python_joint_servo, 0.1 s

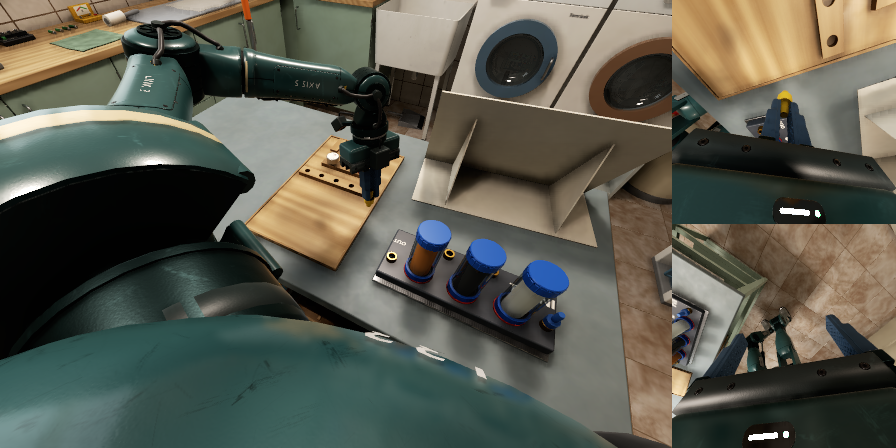R joints 0 122 12 124 -58 81 -123, 327 -336 295, 1 -1 -100, -38 -92 1, 110. L joints 91 71 -103 99 -80 75 -76, 430 356 99, -4 -19 -98, 98 -20 0, 11. Torso joints 435. Base. Head 50 49. Camera 80 59 519, 42 50 -76, 76 -65 0
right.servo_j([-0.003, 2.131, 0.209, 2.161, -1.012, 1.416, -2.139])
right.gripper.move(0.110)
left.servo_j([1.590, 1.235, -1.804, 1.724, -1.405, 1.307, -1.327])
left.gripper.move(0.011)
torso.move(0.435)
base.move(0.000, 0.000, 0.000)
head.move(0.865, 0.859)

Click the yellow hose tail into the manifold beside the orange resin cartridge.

right.servo_j([-0.003, 2.130, 0.208, 2.163, -1.013, 1.415, -2.139])
left.servo_j([1.599, 1.252, -1.798, 1.947, -1.493, 1.247, -0.813])
left.gripper.move(0.000)
head.move(0.863, 0.859)
